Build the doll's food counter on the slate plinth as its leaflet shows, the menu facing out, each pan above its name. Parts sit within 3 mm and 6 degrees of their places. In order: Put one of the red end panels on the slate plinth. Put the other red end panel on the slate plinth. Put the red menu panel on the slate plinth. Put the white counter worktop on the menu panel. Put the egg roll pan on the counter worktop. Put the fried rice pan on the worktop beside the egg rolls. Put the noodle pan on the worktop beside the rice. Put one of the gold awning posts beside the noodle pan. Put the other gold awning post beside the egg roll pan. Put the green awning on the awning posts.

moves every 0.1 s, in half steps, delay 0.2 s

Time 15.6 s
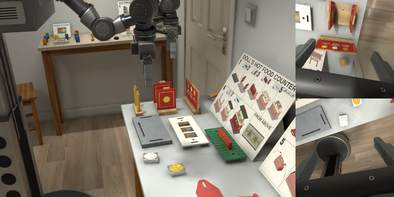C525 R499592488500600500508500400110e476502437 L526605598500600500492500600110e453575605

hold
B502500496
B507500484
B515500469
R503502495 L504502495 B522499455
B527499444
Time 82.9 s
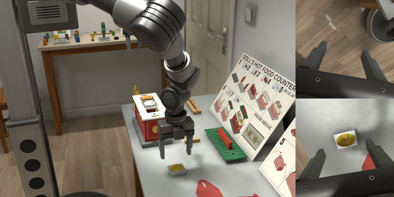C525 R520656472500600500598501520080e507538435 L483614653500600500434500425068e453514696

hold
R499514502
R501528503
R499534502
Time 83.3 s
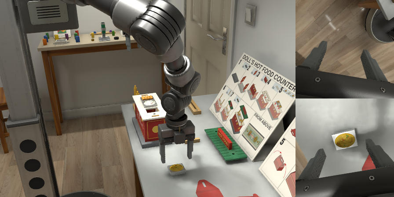C525 R521658471500600500598500520080e507540436 L483614653500600500434500425068e453514696

R500532500
R500530500e502518514
R500524500e503512512
R499514502e501508507
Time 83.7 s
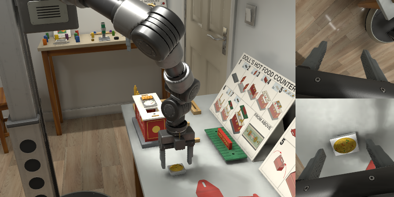C525 R521664471500600500598500520080e507544438 L483614653500600500434500425068e453514696

Re499502502
hold
R500500500500500500460
R500500500500500500460
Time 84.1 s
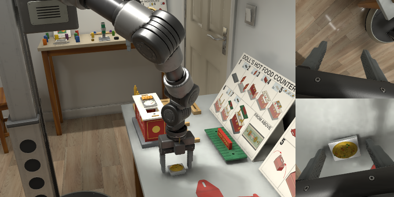C525 R521668471500600500598500520080e507546440 L483614653500600500434500425068e453514696

R500498500500500500460
hold
R500500500500500500460
R498500499500500500460
R498500499500500500490
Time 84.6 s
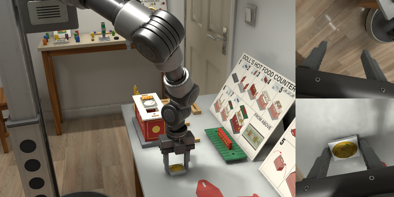C525 R521668471500600500598500520054e507546440 L483614653500600500434500425068e453514696

R500500500500500500490
R500500500500500500490
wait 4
R500484500
R500468500
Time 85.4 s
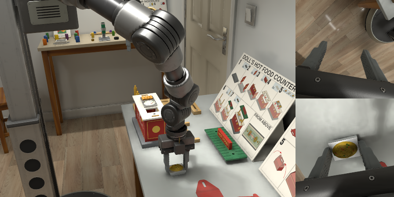C525 R520668471500600500598500520053e507546440 L483614653500600500434500425068e453514696

R501456498
R501450503
R495442515
R490434533e510462494
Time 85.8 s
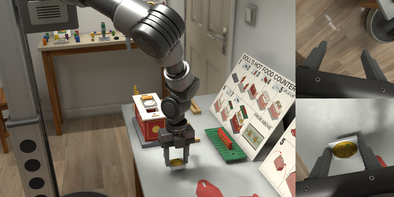C525 R520659471500600500598500520053e507540436 L483614653500600500434500425068e453514696

R483432554e520464510
R478434572e526474524
R476442582e533482538
R474448585e537488552
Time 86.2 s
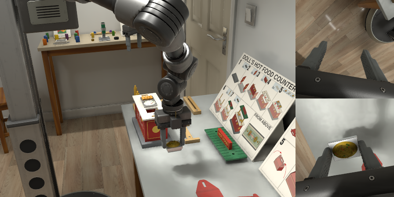C525 R518646480500600500598500520053e509534435 L483614653500600500434500425068e453514696

R472452589e542488565
R471456591
R470462592
R469468596
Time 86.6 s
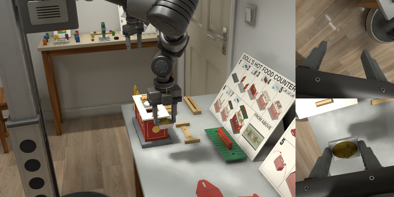C525 R511634501500600500598500520053e519531450 L483614653500600500434500425068e453514696

R471476595
R471488591e524506601
R476504573502498501500e513510582
R484518550
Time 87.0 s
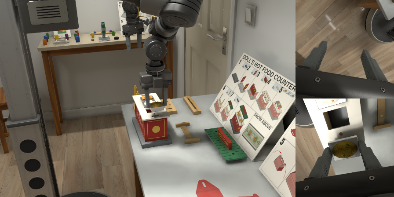C525 R506629519500600500598500520053e524531466 L483614653500600500434500425068e453514696

R491528527
R497530510
R498520499
hold
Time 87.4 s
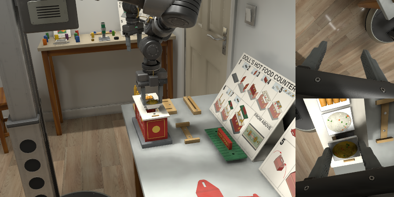C525 R503634529500600500598500521053e525536479 L483614653500600500434500425068e453514696

hold
hold
hold
R500500500
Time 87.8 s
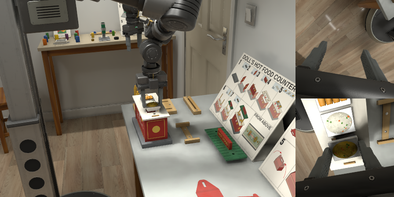C525 R502635528500600501598500521053e525537479 L483614653500600500434500425068e453514696

R500502500498500499500
R499502502
R499506502
R499510502
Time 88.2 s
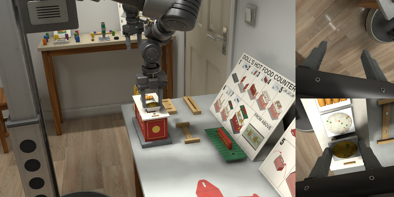C525 R502635529500600500598500521053e525537480 L483614653500600500434500425068e453514696

R500510500
R501510498
R501510498
R500508500
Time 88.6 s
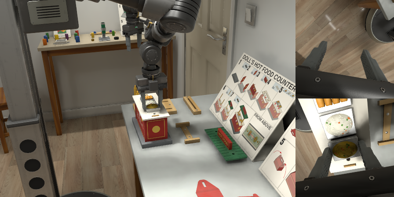C525 R502638529500600500598500521053e525539480 L483614653500600500434500425068e453514696

R500504500
hold
hold
R500502500500502500515
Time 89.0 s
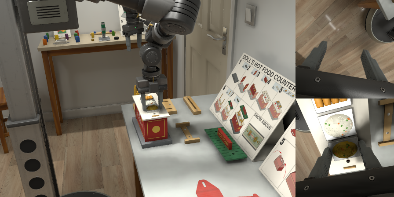C525 R503639529500600500598500521053e524539480 L483614653500600500434500425068e453514696

hold
hold
hold
R500498500
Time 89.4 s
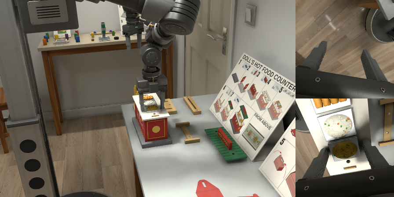C525 R503639529500600500598500520068e524540480 L483614653500600500434500425068e453514696

R500486500
R499472502500500500477
R497464505
R496462513
R489466537
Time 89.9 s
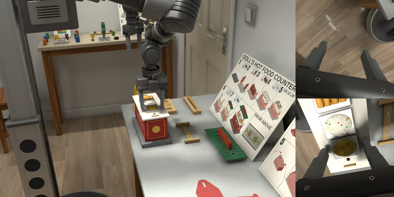C525 R502635529500600500598500520068e525536480 L483614653500600500434500425068e453514696

R481470562
R475480583498502499500e502492597
R472488593e495496606
R470496597500502500500e488490610
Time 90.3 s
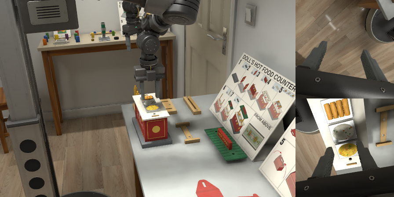C525 R500629536500600500598500520045e526534488 L483614653500600500434500425068e453514696

R470502594e482484609
R471510595e474496603
R472516593
R471524586500502500500
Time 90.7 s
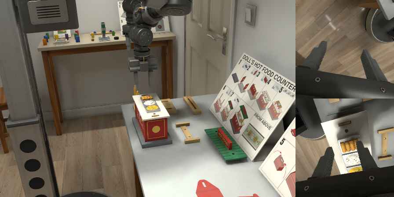C525 R494628557500600499598500518045e524532512 L483614653500600500434500425068e453514696

R476532577
R483534554
R490532529
R497518510503502499500
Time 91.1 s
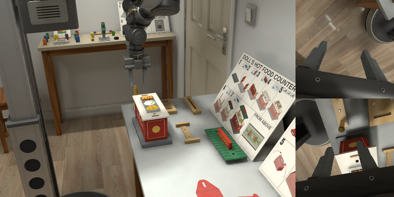C525 R488633576500600499598500517045e516536530 L483614653500600500434500425068e453514696

Re497512496
R501500498
hold
R500502500
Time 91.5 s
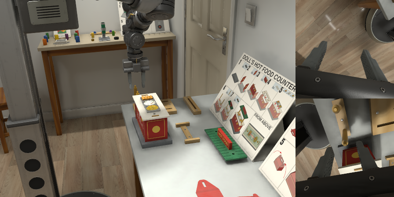C525 R487637580500600500599500517045e513540533 L483614653500600500434500425068e453514696

R500516500
R500534500
R501542498
R501544498
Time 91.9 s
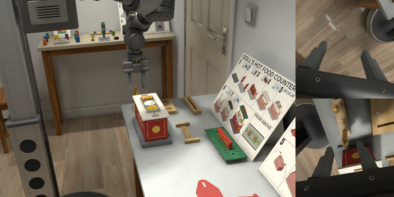C525 R487640580500600500599500517045e512543533 L483614653500600500434500425068e453514696

R500540500
R498534499
R500518500
hold
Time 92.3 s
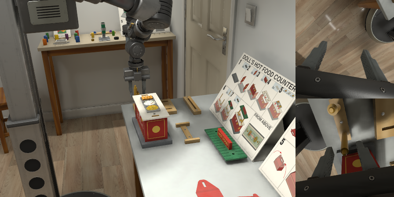C525 R487649580500600500599500517045e509549533 L483614653500600500434500425068e453514696

R500500500
R500500500500500500460
R500500500500500500460
R500500500500500500460
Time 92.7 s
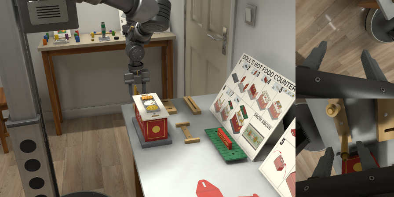C525 R487650580500600500599500517041e509549533 L483614653500600500434500425068e453514696

hold
hold
hold
hold
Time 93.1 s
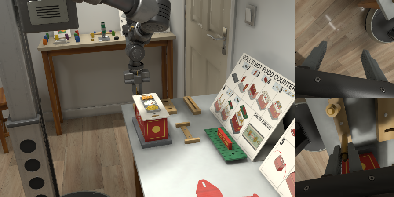C525 R487650580500600500599500517014e509549533 L483614653500600500434500425068e453514696

hold
R500484500
R500464500
R500446500
R501432498e522452500
R503414490e529438494
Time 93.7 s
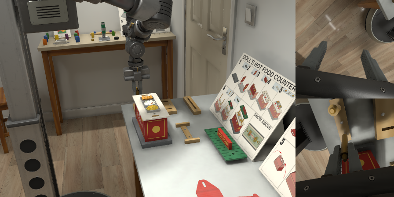C525 R487645580500600500599500517014e510547532 L483614653500600500434500425068e453514696

R505400480e533418492
R509400464e536408482
R515408447e538400467
R520420427e539406448
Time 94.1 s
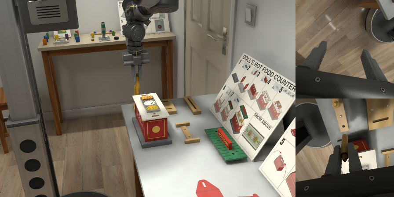C525 R488626577501600500599499517014e516534531 L483614653500600500434500425068e453514696

R524434414e538422427
R527452404
R529466396
R530482392
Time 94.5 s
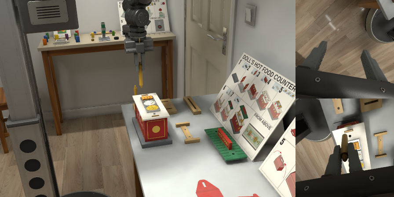C525 R493609559501600500599499517014e526512516 L483614653500600500434500425068e453514696

R530496392
R529510394e510500385
R528522398
R524536414e494534395
